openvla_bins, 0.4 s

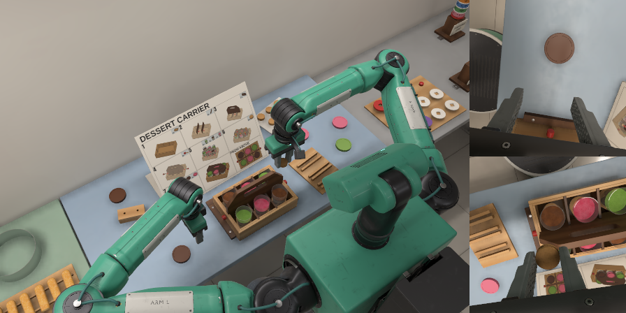R 147 13 1303, 3 60 80, -86 42 -28, 29. L -123 221 1270, 2 60 80, -56 -66 50, 61. Base. Camera 1280, -3 -60 -80

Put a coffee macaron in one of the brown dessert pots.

128 178 168 127 123 121 65 93 166 161 129 105 92 141 128 128 128
